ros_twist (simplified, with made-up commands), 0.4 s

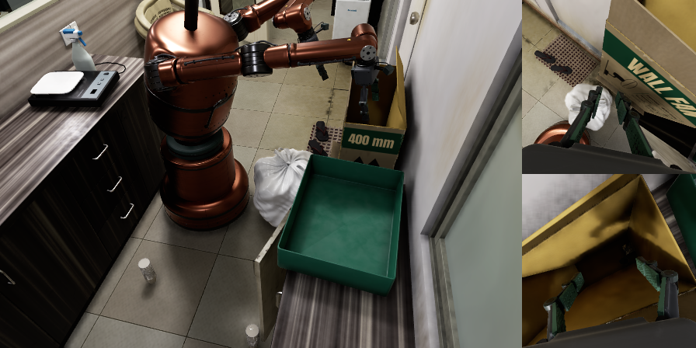R 840 82 898, 24 10 -97, 5 -99 -9, 113. L 580 234 898, 34 25 -91, 65 -76 4, 32. Camera 1083 -1057 1655, -39 60 -70, 86 51 -3

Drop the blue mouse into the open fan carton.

right_twist: {linear: {x: -0.011, y: -0.030, z: 0.069}, angular: {x: 0.10, y: -0.07, z: 0.00}}
right_gripper: {position: 0.113}
left_twist: {linear: {x: 0.000, y: 0.000, z: 0.000}, angular: {x: 0.00, y: 0.00, z: 0.00}}
left_gripper: {position: 0.032}
